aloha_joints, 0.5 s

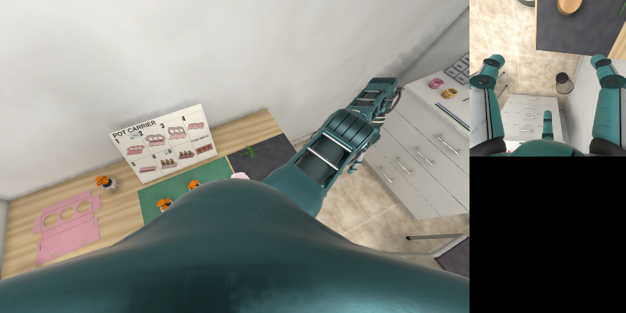R joints 46 70 19 -30 -115 -52, 426 -426 297, 0 0 -100, 100 0 0, 148, tips 0 -84 153, 73 42 153, -73 42 153. Torso joints 806. Base. Camera 97 -4 898, 45 0 -89, -1 -100 0
[0.796, 1.215, 0.327, -0.532, -2.013, -0.912, 1.00, 0.000, -0.084, 0.153, 0.073, 0.042, 0.153, -0.073, 0.042, 0.153, 0.806, 0.000, 0.000, 0.000]

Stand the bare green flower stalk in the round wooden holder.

[0.795, 1.222, 0.311, -0.532, -2.006, -0.904, 1.00, 0.000, -0.084, 0.153, 0.073, 0.042, 0.153, -0.073, 0.042, 0.153, 0.806, 0.085, 0.009, 0.227]
